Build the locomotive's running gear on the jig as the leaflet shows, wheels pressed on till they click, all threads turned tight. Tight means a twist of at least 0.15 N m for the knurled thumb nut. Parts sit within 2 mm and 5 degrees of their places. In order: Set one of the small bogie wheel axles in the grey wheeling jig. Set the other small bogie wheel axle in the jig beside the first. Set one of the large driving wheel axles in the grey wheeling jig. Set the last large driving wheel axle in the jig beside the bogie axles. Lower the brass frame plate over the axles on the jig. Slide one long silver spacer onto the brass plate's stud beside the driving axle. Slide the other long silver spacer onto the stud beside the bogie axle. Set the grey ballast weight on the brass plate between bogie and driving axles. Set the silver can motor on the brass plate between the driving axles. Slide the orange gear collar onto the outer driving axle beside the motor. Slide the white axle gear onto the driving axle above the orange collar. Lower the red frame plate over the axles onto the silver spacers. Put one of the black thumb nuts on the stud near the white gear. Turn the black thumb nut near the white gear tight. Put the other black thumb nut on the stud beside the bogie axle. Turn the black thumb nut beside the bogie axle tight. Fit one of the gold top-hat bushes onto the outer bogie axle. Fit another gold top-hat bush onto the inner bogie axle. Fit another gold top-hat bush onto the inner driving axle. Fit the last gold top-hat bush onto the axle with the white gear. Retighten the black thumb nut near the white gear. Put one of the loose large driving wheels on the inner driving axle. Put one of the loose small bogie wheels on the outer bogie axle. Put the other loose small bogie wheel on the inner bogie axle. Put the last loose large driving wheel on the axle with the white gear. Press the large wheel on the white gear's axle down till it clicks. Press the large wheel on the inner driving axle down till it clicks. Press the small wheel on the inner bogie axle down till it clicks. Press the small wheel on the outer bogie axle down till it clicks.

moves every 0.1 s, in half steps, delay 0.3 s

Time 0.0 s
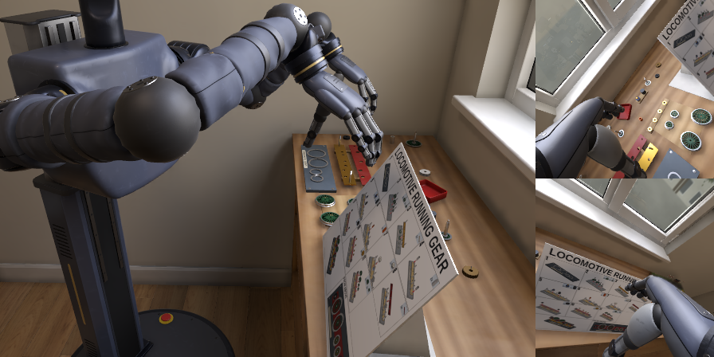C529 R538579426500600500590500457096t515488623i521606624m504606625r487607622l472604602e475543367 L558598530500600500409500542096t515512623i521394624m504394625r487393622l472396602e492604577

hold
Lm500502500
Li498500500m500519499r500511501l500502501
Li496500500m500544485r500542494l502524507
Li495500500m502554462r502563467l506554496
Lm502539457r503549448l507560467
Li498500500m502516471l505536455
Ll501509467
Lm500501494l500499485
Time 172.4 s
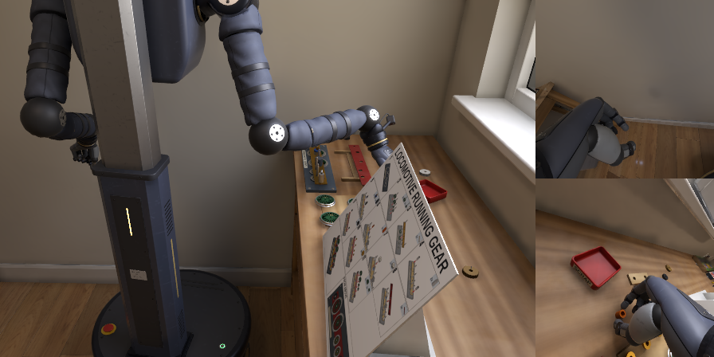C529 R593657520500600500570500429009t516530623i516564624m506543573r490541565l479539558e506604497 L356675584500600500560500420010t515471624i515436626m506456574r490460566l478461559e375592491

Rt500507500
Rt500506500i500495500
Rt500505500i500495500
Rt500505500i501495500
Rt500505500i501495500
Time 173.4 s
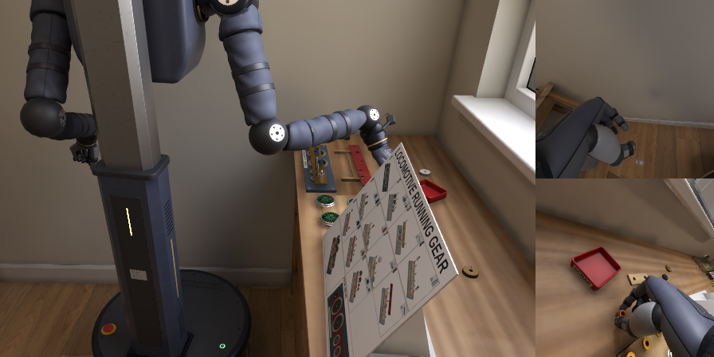C529 R593657520500600500570500429001t515535625i516560626m506543574r490540566l479539560e506604497 L356675584500600500560500420010t515471624i515436626m506456574r490460566l478461559e375592491

Rm500500497r500500497
Rm500500497r500500497l500500498
Rt502512496m500500497r500500497l500500498
hold
Rm500500497r500501497l500501498
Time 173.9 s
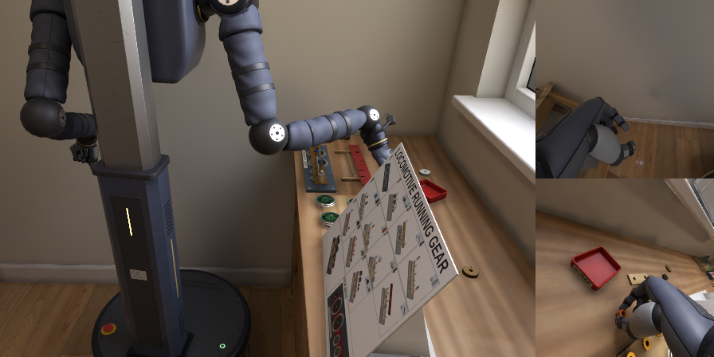C529 R593657520500600500570500429000t515536624i516559625m506544569r490540561l479539555e506604497 L356675584500600500560500420010t515471624i515436626m506456574r490460566l478461559e375592491

R500494500
R500484500m500500497
R500474500500498500500m500501498r499501499l500501499
R498462501500496500500
R489440514500486500500e502486476
R477424529500476500500m500500499r500502499l500501499e500482467
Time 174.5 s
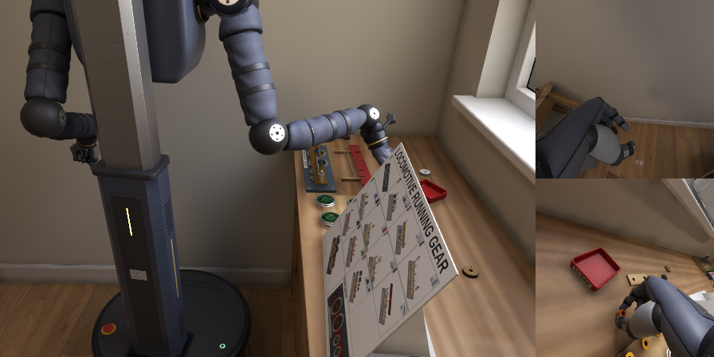C529 R593655520500600500570500429000t515536624i516559625m506544565r491541557l479540552e506604497 L356675584500600500560500420010t515471624i515436626m506456574r490460566l478461559e375592491

R458438554500470500500
R443464575498466500500
R434484585498466500500
R434494589500468500500
R434500589502468500500e490506506
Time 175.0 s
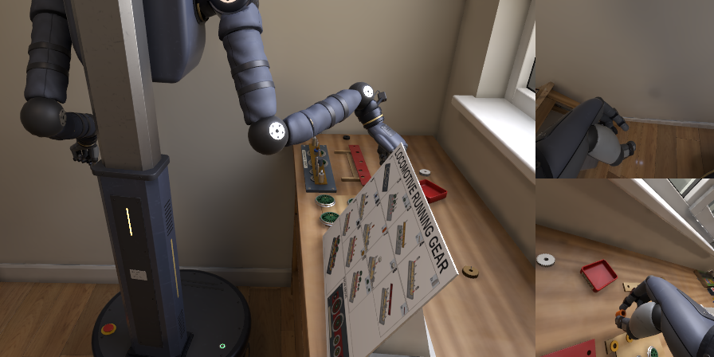C529 R588640527500600500581500441001t515536624i516559625m506545563r490543556l478542551e505601491 L356675584500600500560500420010t515471624i515436626m506456574r490460566l478461559e375592492

R434500587500466500500
R434500587500466500500
R434500589500468500500
R434500589500468500500t503512496e505510524
R434500587500468502500e508508527
